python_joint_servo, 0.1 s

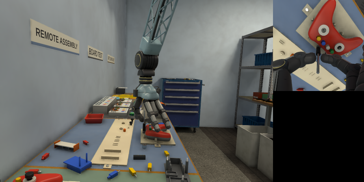R joints 19 53 -29 108 47 31 165, 528 -414 871, 0 0 -100, -42 91 0, 9, tips 0 -18 158, 30 114 166, 0 15 160, -30 111 168. Torso joints 615. Camera 775 347 1103, -26 -96 -11, -97 26 3
arm.servo_j([0.331, 0.925, -0.504, 1.887, 0.827, 0.548, 2.876])
arm.gripper.move(0.009)
arm.move_thumb(0.000, -0.018, 0.158)
arm.move_index(0.030, 0.114, 0.166)
arm.move_middle(0.000, 0.015, 0.160)
arm.move_ring(-0.030, 0.111, 0.168)
torso.move(0.615)

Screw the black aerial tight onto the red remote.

arm.servo_j([0.368, 0.909, -0.456, 1.887, 0.754, 0.524, 2.575])
arm.move_thumb(0.000, -0.017, 0.158)
arm.move_index(0.030, 0.123, 0.158)
arm.move_ring(-0.030, 0.123, 0.159)
torso.move(0.614)
